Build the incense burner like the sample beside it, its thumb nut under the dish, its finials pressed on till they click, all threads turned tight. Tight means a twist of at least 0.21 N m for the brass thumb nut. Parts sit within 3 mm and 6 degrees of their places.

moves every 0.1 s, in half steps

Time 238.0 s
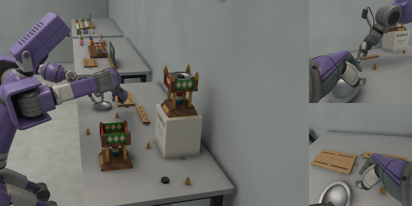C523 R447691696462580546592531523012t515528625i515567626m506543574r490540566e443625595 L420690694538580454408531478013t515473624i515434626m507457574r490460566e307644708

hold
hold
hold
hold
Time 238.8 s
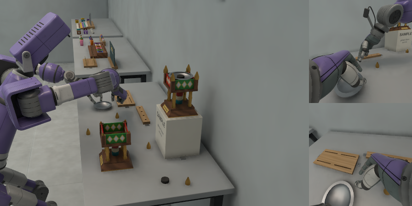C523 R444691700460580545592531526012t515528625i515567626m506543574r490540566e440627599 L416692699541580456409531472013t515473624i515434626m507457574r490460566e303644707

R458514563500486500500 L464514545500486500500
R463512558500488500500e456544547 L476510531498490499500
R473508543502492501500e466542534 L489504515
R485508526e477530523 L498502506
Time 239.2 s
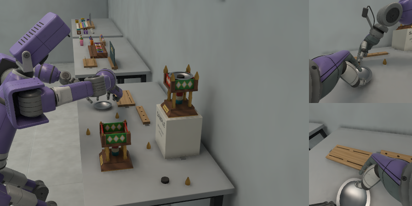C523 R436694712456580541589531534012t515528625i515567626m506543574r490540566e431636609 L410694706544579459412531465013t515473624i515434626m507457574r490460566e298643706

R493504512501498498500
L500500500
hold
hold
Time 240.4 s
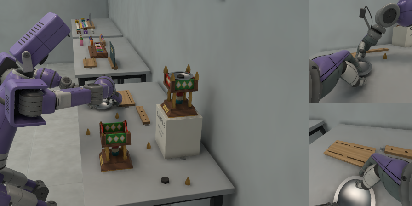C523 R435703714456580541589531535012t515528625i515566626m506543574r490540566e428646611 L410703706544579459412531465012t516472624i515434626m507457574r490460566e299648706

hold
Lt498502500
Rt500504500i500496500 Lt498499500i500503500
Rt500506500i500494500 Lt498496500i500506500
R500502500499502502500t500506500i500493500
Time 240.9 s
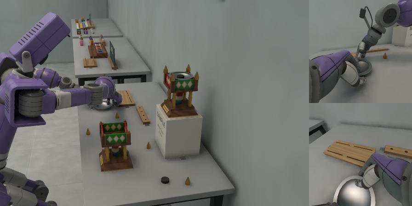C523 R435704714456580541589531535006t515532625i515562626m506543574r490540566e428646611 L410704706544580459412531465007t516469624i515438626m507457574r490460566e299648706

R500502500t500506500i501493500e498512499 Lt499497500i501506500
R500502500500500500500t500500499i501493500e498514499 L500504500t499497500i501506500
R502504501t500499499i501493499 Lt499497500i500501499
Rt500504499 L500506500t499497500i500500499
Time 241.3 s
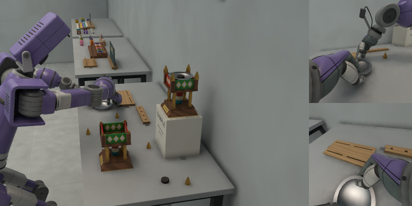C523 R435704714456580541589531534002t515531624i516554626m506543574r490540566e428648610 L410704706544580459412531465002t515465624i516440626m507457574r490460566e299648706

R500504500t501511498i501494498m500500499r500500499 Lt500497500
Rt501516496i502490496m500500497r500500497 Lt499497500
Rt501518494i502487494 Lt499497501
R502502501m500500497r500500497 L501500498t499497500
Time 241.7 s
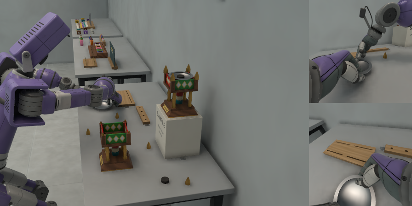C523 R435704714456580541589531535000t516535624i516554625m506543571r490540563e428648610 L410704706544580459412531465000t516461625i516438626m507457574r490460566e299649706

R503490493t501516495m500500497r500500497 L504490491t499499499i500505499
R505476483m500500497r500500497 L506478481t500494497i501511497m500500498r500500498
R509458469m500500497r500500497 L507458468t502492497i502511497m500500497r500500497
R510446461500498500500t500513496i502488495m500500497r500501497 L506444459t502495498i501505498m500500497r500500497
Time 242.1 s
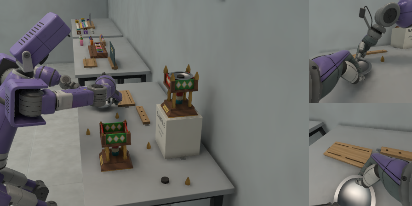C523 R436698709456580541589531534000t516535624i516554625m506543567r490540559e433646606 L411698701544580459412531465000t515462624i516440625m507457572r490460563e299645706

R510438454t501515495i503486495m500500497r500501497 L509438454m500500497r500500497
R510436454m500500497 L509438452499498502500t502494498i501507498m500500497r500500497e500458504
R510436454500498500500r500501498 L509438452t502492498i501508498m500500497r500500497
R513434453t500515495i501486494m500501498e535460454 L511434453t502494498i501507498m500500497r500499497
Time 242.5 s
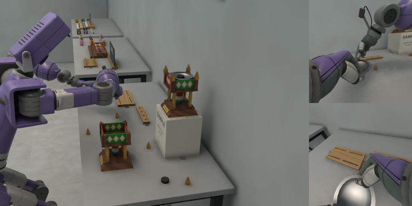C523 R438684699455580541588531535000t516535624i518554626m506544564r490542556e442639596 L413684691544580459412531465000t515461624i516440625m507457568r490459560e298637707

R513434453e530460454 L509436454500498500500t502493497i501508497m500500497r500499497
R511436453500498500500e526464453 L509436454t502494498i501507498m500500497
R510436454e522466457 L509436452t502495498i501506498r500499499
R512436455e519470460 L511440453t502494498i501507498m500499498r500499499
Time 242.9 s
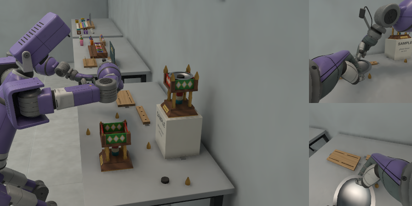C523 R440671689455580541588531536000t516535624i516554625m506544563r490542556e448631586 L415671680545580460412531464000t515461623i516440625m507456565r490458557e299635707

R510436454e517470459 L511438453t502495498i501506498
R510438454500498500500e514464456 L509438454500498500500t502496499
R510438456e512466457 L509438454t502495499m500500501r500500501
R511440459e509472463 L510444456
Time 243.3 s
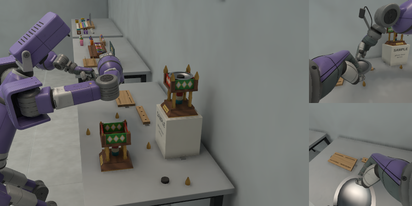C523 R441659681455579541588531537000t516535624i516554625m506544563r490542556e451624577 L417659672545580461412531463000t515462624i516440625m507456564r490458557e303632708

R509456467 L507458468i500505499
R506470481 L505470478
R502484490 L500484489498500499500
Rt500513496i502489496m500501500r500501500 L499496497
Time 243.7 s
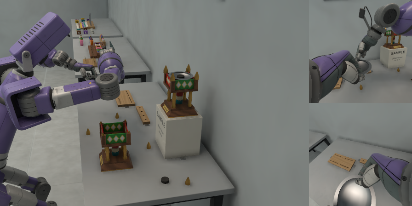C523 R443652675455580540588531537000t516535624i516554625m506544563r490542556e452622573 L418652666545580460413531463000t516462624i515440625m507456565r490458558e307630709

Rt500509498i501493498
Rt500507498i501494498
Rm500499501r500500501
Rm500499502 B499498499
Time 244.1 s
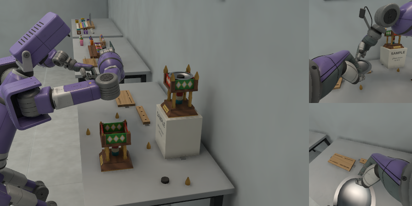C523 R443652675455580540588531537000t515535625i516555626m506545563r490543556e452622573 L418652666545580460413531463000t516462624i515440625m507456565r490458558e307630709

Rr500499501 B498495498
B497491498
B495487497
B494483495
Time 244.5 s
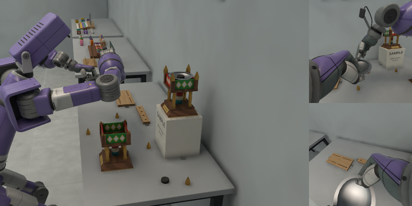C523 R445652670455580540588531536000t515535625i516555626m506544565r490542557e453622568 L420652661545580460412531464000t516462624i515440625m507456565r490458558e309630705

B493481494
B492477494
B490474493
B489472492
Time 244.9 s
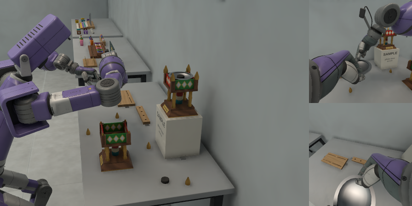C523 R449652656456580541589531534000t515535625i516555626m506544565r490542557e455622556 L424652648544580459411531465000t516462624i515440625m507456565r490458558e314630696

B489470491
B488467491
B487465490
B487464490
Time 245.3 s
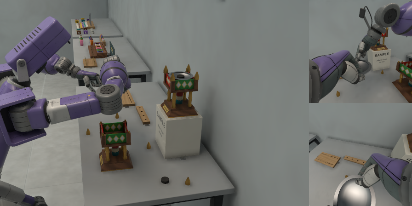C523 R455652638457580543590531532000t515535625i516555626m506544565r490542557e457622537 L430652630543580457410531468000t516462624i515440625m507456565r490458558e320630682

B486463489
B486462489
B486462489
B486462489
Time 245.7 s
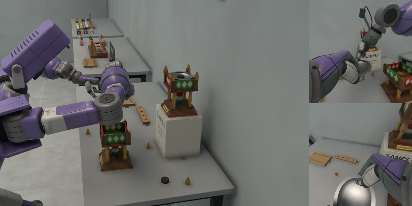C523 R461652616458580544591531529000t515535625i516555626m506544565r490542557e460622516 L435652610541580456409531471000t516462624i515440625m507456565r490458558e328630665

B486463490
B486463490
B486464490
B487465490
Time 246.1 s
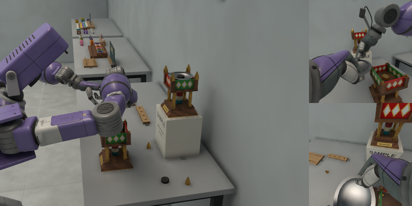C523 R465652596460580545591531526000t515535625i516555626m506544565r490542557e462622495 L440652590540580455409531474000t516462624i515440625m507456565r490458558e334630648

B488467490
B489470491
B489472492
B490474493
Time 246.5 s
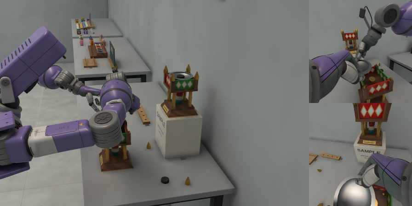C523 R469652578461580547592531523000t515535625i516555626m506544565r490542557e463622477 L443652573539580454408531476000t516462624i515440625m507456565r490458558e339630634

B492477493
B493480494
B494484496
B495487497
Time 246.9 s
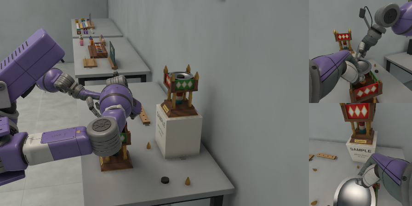C523 R471652568462579547592531522000t515535625i516555626m506544565r490542557e463622466 L445652563538580453408531478000t516462624i515440625m507456565r490458558e343630624

B497491497
B498495498
hold
hold
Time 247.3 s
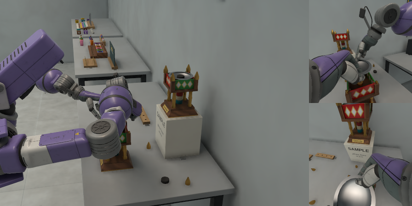C523 R472652565462580547592531522000t515535625i516555626m506544565r490542557e463622462 L446652560538580453407531478000t516462624i515440625m507456565r490458558e344630621

hold
hold
R501502498 L501502498
R500516500498500499500 L499518497498500499500
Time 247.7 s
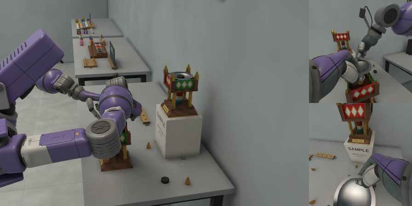C523 R471652565462580547593531521000t515535624i516555626m506544565r490542557e463622462 L446653560538580453408531478000t516462624i516440625m507456565r490458558e344630621

R498532499494500500500 L499532497494500500500
R500534500 L500534500
R501530498 L500530500t503495498
R501524498 L498522499
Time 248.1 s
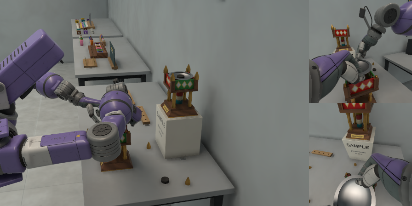C523 R471659565462581545593532521000t515535624i516555626m506544565r490542557e463624463 L446659560538578451408531477000t516462624i516440625m507456565r490458558e343633621

R500518500 L498516499
L500508500
R500502500
hold
hold
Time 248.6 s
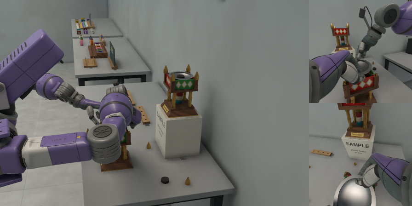C523 R471661565462581545593532521000t515535624i516555626m506544565r490542557e463626463 L446661560538578451408531477000t516462624i516440625m507456565r490458558e343634621

R500502500 L500502500
R500506500 L499508502
R500510500 L499510502
R500510500 L499510502
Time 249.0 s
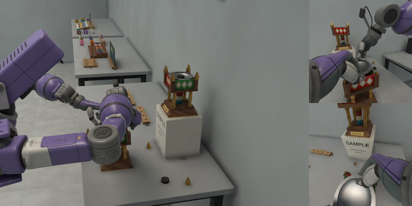C523 R471663565462581545593532521000t515535624i516555626m506544565r490542557e464627463 L446663560538578451408531477000t516462624i516440625m507456565r490458558e343634621

R500508500 L498508499
hold
L500500500
hold
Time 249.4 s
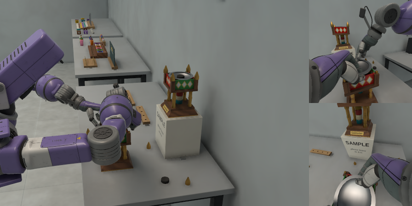C523 R471663565462581545593532521000t515535624i517555626m506544565r490542557e464627463 L446664560538578451408531477000t516462624i516440625m507456565r490458558e343635621

hold
R500504500i501495498r500500501 L500502500502500501500t501495499
R499506502t500503499i500498499 L500504500t500498499i500502499
R499508502t500499500i500501500r500500499 L500506500t500501500i500499500
R500508500t500499500r500500499 L498506499i500499500
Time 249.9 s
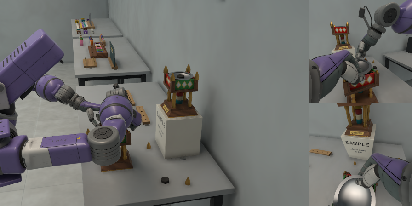C523 R471664565462581545593532521001t515534624i516556626m506544565r490542558e464628463 L446664560538579451408531478000t516463624i515439625m507456565r490458558e343635621

R498508499t500498500i500501500 L500506500t500502500i500498500
R498504499t500497500i500501500 L500506500t500503500i499497500
Rt500496500i499503500 Lt500504500i499496500
Rt500491500i499511499m500499503r500499504 L500500500t500510500i500493500m500501503r500501504
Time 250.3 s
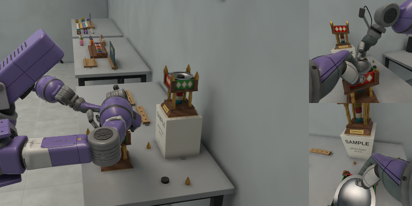C523 R471665565462581545593532521005t515531624i516558626m506544565r490542557e464628462 L446665560538579451407531478005t516466624i515436625m507456565r490458558e343635621

R500496500t500487500i499517499m500499505r500499505 L500496500t499509501m500501505r500501505
R501492503t500488500i499516500m500500504r500498506 L502492501m499500504r500501505
R508482508t500493500i500509500m500501504r500499505 L504480502m499500506r500501504
R520472510498498499500m500500505 L510470506499498502500t500501500m500500502r500501503
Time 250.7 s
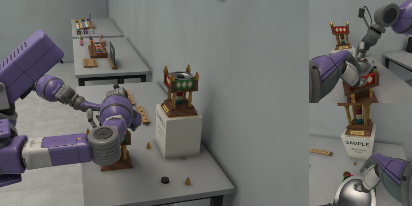C523 R472663566462581545593532521027t515518625i515576625m507544570r490540564e464627463 L446663560538579451408531478017t515475625i515430625m506457571r490459564e343634621

R546466504492496492500r500500502e495470517 L528460521498496506500t500501500m500500502
R571470491487494486500 L549454534496492509500m500500502r500500501
R579496468482490481500 L565458542495490511500r500500501e550474499
R576526449479488478500 L575470549495490511500e555472497
